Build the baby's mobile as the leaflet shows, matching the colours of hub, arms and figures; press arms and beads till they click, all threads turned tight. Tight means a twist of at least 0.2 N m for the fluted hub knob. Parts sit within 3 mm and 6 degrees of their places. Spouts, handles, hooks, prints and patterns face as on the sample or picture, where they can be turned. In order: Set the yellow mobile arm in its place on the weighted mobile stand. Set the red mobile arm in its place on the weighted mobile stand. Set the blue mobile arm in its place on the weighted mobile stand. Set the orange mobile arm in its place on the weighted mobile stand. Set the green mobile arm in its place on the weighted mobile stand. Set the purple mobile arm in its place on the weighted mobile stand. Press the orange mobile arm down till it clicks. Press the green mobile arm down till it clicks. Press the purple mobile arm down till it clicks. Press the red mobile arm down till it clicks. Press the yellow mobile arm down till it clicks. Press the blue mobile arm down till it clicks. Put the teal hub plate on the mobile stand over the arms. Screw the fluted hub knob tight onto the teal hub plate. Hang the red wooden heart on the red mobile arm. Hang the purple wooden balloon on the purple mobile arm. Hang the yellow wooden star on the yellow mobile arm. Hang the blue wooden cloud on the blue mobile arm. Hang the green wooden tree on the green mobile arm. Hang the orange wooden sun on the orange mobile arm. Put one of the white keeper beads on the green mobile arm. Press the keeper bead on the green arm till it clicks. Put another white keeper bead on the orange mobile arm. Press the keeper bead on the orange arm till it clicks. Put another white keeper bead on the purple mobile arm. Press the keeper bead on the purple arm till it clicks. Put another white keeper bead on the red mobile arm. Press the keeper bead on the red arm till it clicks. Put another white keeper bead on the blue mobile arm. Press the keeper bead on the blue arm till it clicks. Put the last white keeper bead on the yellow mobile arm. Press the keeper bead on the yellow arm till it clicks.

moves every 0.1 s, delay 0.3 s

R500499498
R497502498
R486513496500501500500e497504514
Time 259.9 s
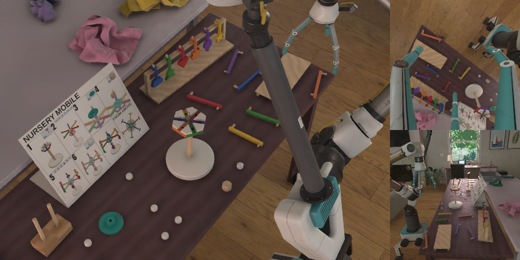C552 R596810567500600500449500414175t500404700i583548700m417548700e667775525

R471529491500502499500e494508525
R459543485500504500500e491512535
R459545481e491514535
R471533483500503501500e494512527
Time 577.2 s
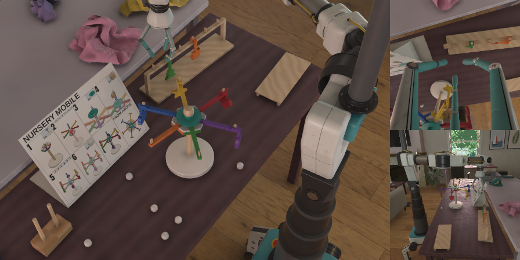C552 R474837594497600501600503509046t500471699i526515699m474515699e565758594

R507508528500541502500
R506518523500534501500
R504527518500526501500
R502529510500516500500
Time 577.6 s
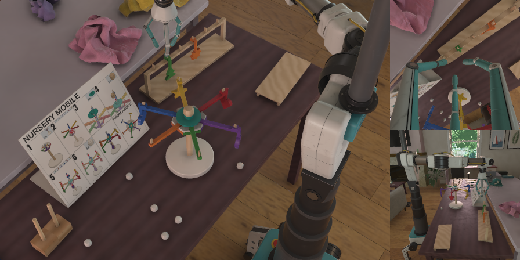C552 R477839604497600502592504460046t500471699i526515699m474515699e568760595

R501523504
R500513500
hold
hold
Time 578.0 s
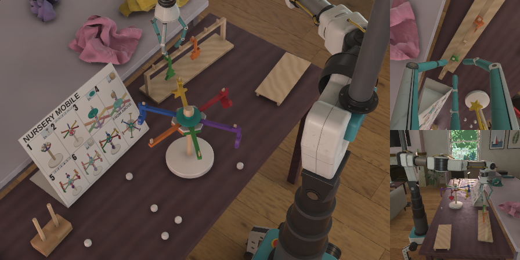C552 R478847611497600503573504432046t500471699i526515699m474515699e568763595

R501499498
hold
hold
R501506498500499501500
R501513499
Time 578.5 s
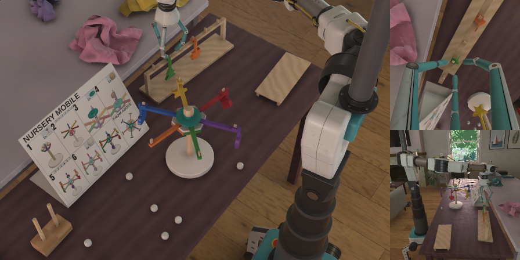C552 R478851612497600503571504430046t500471699i526515699m474515699e568765594

R501521499500498501500
R500523500
R500522499
R500518499
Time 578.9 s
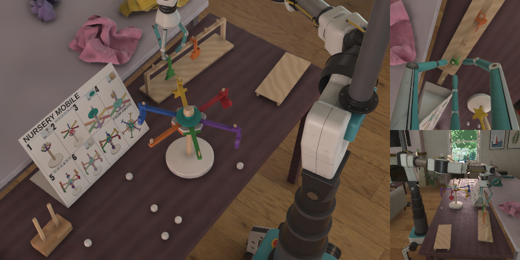C552 R478853611496600503572505430046t500471699i526515699m474515699e568766595

R501510499
hold
R501500499
Rt500502500i498499500m502499500
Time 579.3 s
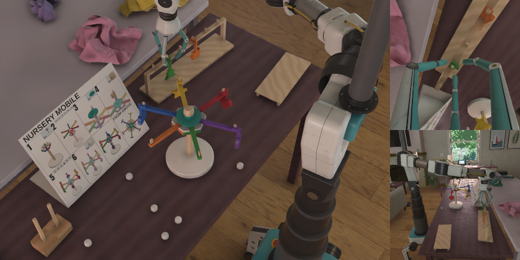C552 R478861612496600503573505431046t500471699i526515699m474515699e567770594

Rt500504500i496498500m504498500
hold
Rt500504500i496498500m504498500
Rt500504500i496498500m504498500
Rt500504500i496498500m504498500
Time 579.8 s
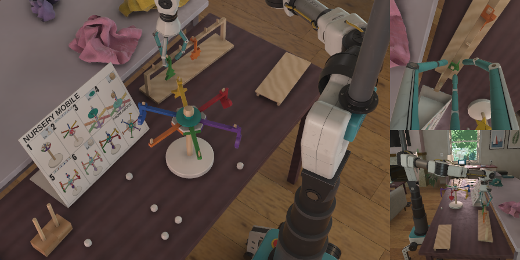C552 R478862612496600503573505431042t500473699i524514699m476514699e567771594

Rt500504500i496498500m503498500
Rt500504500i496498500m503498500
Rt500499500i496498500m503498500
Ri496497500m503498500
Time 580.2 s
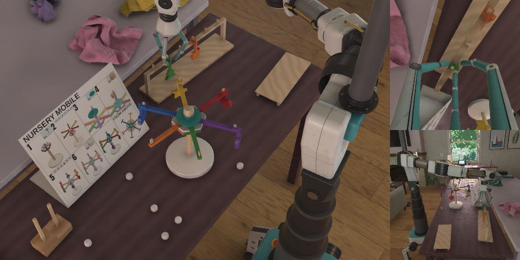C552 R478862612496600503573505431031t500478699i519511699m481511699e567771594

Ri496497500m503498500
Ri496497500m503498500
Ri496498500m503498500
Ri496498500m503498500
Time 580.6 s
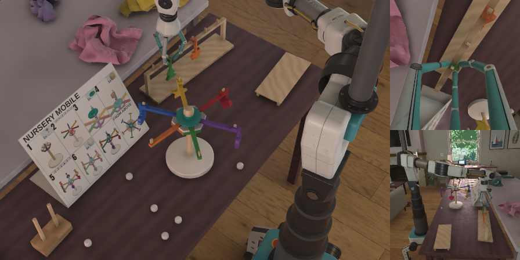C552 R478862612496600503573505431025t500478699i514509699m485509699e567771594

Ri496498500m503498500
Ri500499500m503498500
Rm504498500
Rt500504499i494496497m504498498
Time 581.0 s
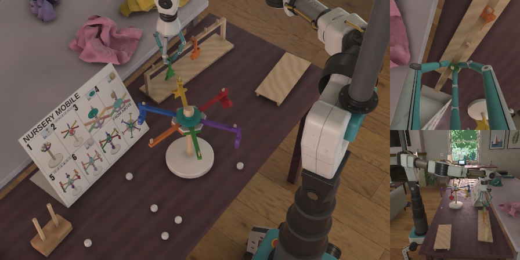C552 R478862612496600503573505431020t500477699i511506699m488507699e567771594

Rt500508498i488493495m508495496
Rt500510498i487492495m509494496
Rt500507498i491494496m507495497
Ri492494497
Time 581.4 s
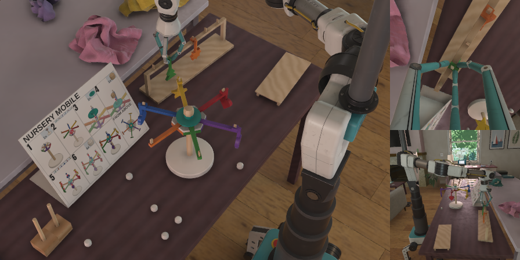C552 R478862612496600503573505431017t500477699i510506700m491506699e567771594

hold
hold
R500491498
R501484497
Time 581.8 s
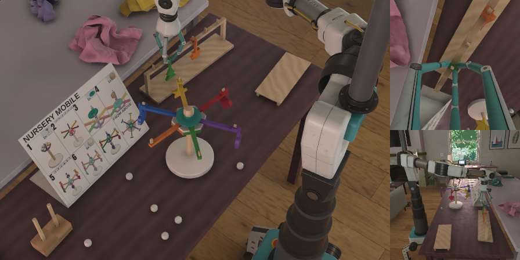C552 R478862612496600503573505431015t500479699i508506699m491505699e567771594

R502476497
R504472495e504485504
R510467489
R517463483
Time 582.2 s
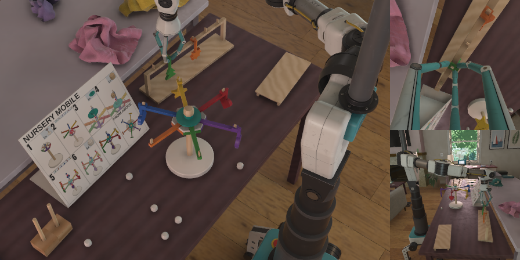C552 R478860612496600503573505431015t500479699i508506699m491505699e568770594

R520453479
R520446476500501499500
R521447466500503499500
R525454455499505499500
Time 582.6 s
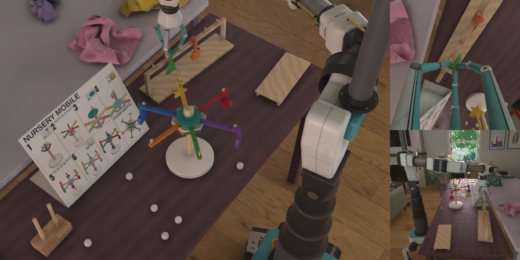C552 R481850609495600503573505431015t500478699i508505699m491505699e572764596

R529461447499507499500t500509498i490492496m509495497
R531465444499507499500t500510497i489492495m511494496
R532466443499507499500i488491495m511493495
R531467443499507499500t500510497
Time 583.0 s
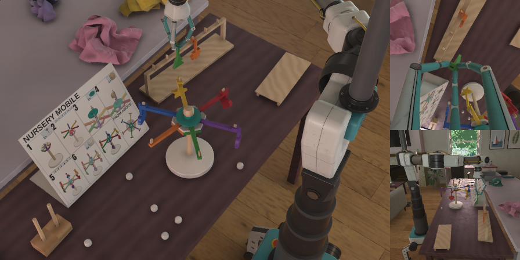C552 R488834599496600504571506429015t500478699i508505699m491505699e580756600

R531467442499507499500
R532467442499507499500e509484501
R532467442499507499500
R532467443499507499500
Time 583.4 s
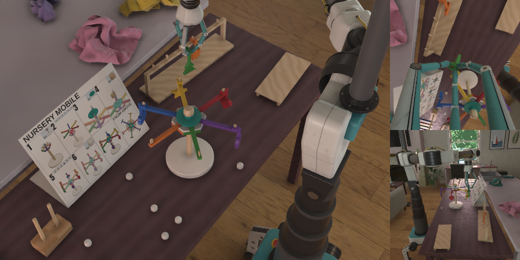C552 R498822580496600503564505424014t500479699i508505699m491505698e586752602

R531466443499507499500
R531467443499507499500
R531467442499507499500t500508498i491492496m508495497
R531467442499507499500t500510497i489491495m510494496
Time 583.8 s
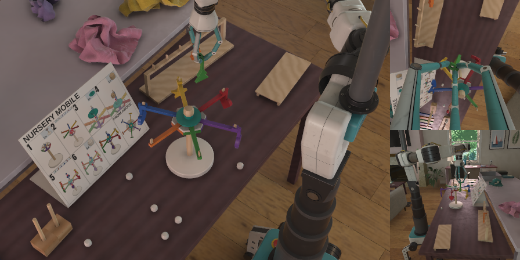C552 R508811561496600503558505419014t500479699i508505699m491505698e588746602

R531468441499508499500i488491495m511493496
R529470440499508499500e479476488
R525476437499508499500e472473483
R518483434499508499500
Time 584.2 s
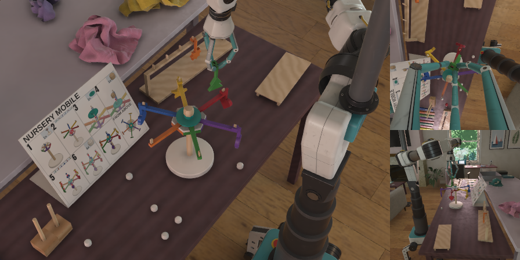C552 R519800542497600503551504414014t500479699i508505699m491505698e584740600

R507496431499509499500t500507498i493493496m506495497
R496508432498509499500
R485521436498509499500
R477530441499509499500i493494497
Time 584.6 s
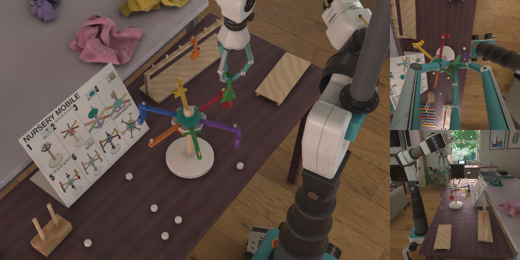C552 R527792521497600503543504410014t500479699i508505699m491505699e573730594

R472536445499508500500
R469539448499507500500
R468541450499507500500t500508498i491493497m508495497
R469542455499507500500t500510498i490492496m509494496
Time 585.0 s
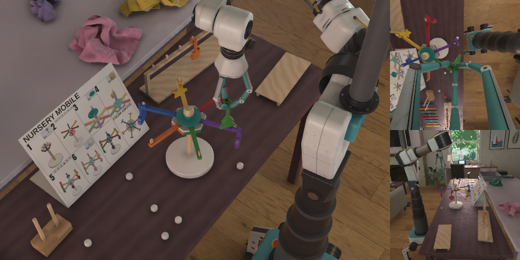C552 R525796502499600502534502406014t500478699i508505699m491505699e553727581

R473543473499506501500t500511497i488491495m511493495
R478541492
R486532507499502501500
R492521512t500509498i491492496m508494497
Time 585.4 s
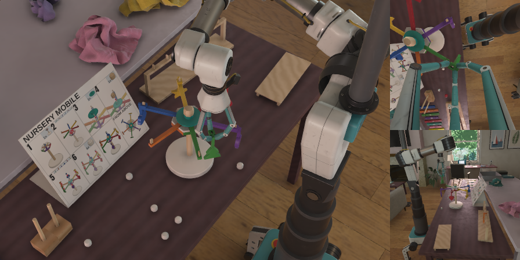C552 R514809484500600502525502403014t500478699i508505699m491505699e537733566

R496510509t500507499i493493497m506496498
R499504504
R500501501t500507498
hold
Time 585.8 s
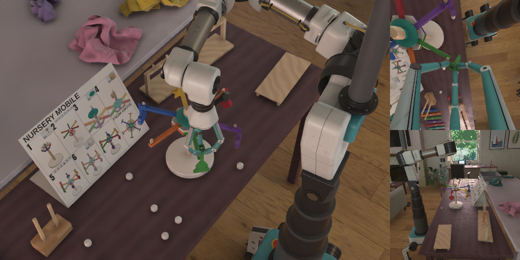C552 R506823482500600501521501402014t500479699i508505699m491505698e534740565

hold
hold
hold
hold
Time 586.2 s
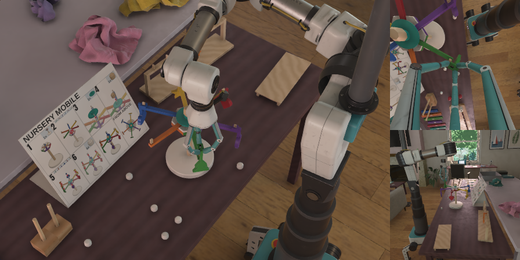C552 R506824484500600500521501402015t500478699i508505699m491505699e535740566

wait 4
R500500498
hold
hold
hold
R500506502501500500500
R499513504502499500500
R498518505502499499500
R498518503
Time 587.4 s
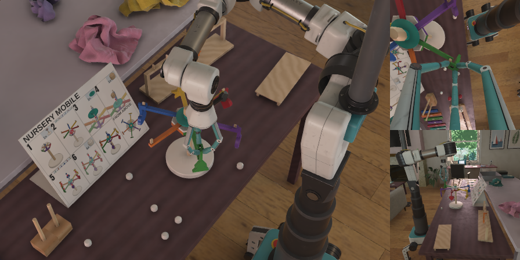C552 R506824483500600501521501402015t500478699i508505699m491505699e535741566

R499516501
R500514500
R501513499
R500512499t500508498m506495498
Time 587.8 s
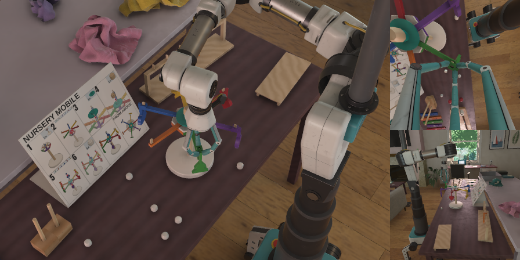C552 R505830485500600502522502402015t500478699i508505699m491505699e534743566

R501508499
hold
Ri492493496m507494497
Rt500509498i490492496m508493496
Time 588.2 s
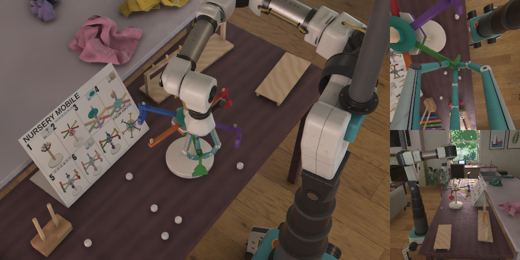C552 R505834486501600502522502402015t500478699i508505699m491505699e534746566

Rt500510497i489491495m510492495
hold
Rt500505499i494495498m505496498
Rt500500501i500500501m500500501
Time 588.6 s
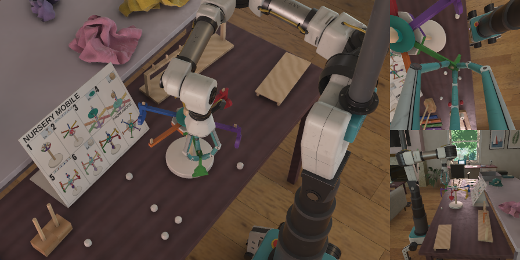C552 R505835486500600503522502402014t500479699i508505699m491505699e534746566

Rt500499500i501501500m499501500
Rt500498500i501501500m498501500
Rt500497500i502500499
R500501499t500496501i503501500m497501500
